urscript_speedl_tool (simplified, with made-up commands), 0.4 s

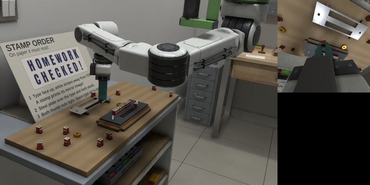R -104 388 971, -1 100 0, -6 0 100, 13. Base. Camera 487, 2 35 93, 100 -7 0

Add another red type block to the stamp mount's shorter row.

speedl(in_tool([-0.090, 0.017, 0.000, -0.01, 0.00, 1.70]), a=5)
rq_move(255)
set_base([0.000, 0.000, 0.000])
